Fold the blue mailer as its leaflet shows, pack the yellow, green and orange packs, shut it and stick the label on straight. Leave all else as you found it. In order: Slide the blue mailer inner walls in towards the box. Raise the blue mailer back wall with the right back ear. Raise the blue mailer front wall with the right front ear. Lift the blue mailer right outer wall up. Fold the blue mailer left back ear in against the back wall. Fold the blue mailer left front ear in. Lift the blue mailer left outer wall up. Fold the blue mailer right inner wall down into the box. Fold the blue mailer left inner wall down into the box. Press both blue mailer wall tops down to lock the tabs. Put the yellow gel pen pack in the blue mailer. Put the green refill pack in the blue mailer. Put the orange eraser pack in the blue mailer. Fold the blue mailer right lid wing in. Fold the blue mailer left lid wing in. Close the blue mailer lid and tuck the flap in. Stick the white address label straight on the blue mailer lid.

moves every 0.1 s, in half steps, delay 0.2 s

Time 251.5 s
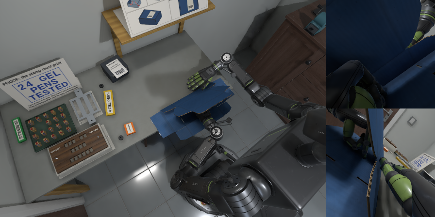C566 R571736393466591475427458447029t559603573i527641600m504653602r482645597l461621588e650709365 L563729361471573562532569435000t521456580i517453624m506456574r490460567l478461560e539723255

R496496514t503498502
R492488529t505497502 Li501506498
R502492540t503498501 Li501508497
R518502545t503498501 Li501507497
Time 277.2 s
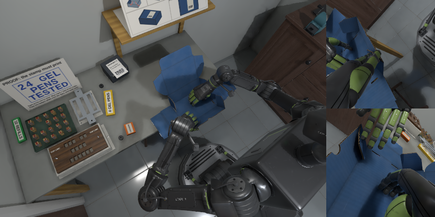C566 R567728363499600500413499452056t515513624i521585625m504583625r487585622l472587609e658703372 L538718318469595501423475442030t555396574i526357597m504346602r482355597l460377585e504692243

Li502496494
Li502495493
Li502496493
L500500504i502497493
hold
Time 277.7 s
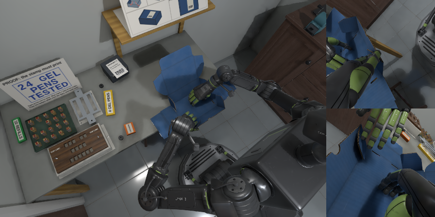C566 R567728363499600500413499452056t515513624i521585625m504583625r487585622l472587609e658703372 L538718318469595500423475442029t555396574i526358599m504346602r482355597l460377585e504692244

L498500504
Li501496494
Li500499499
L501500503i500500501
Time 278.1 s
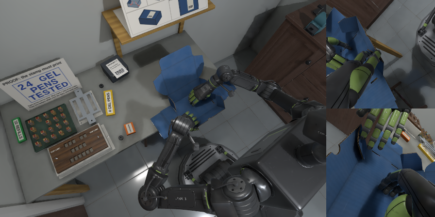C566 R567728363499600500413499452056t515513624i521585625m504583625r487585622l472587609e658703372 L538718318469595500423475442030t555396574i527356593m504346602r482355597l460377585e504692244

Li500502503
L479498493i500502503
L446496479i500502503
L426494470
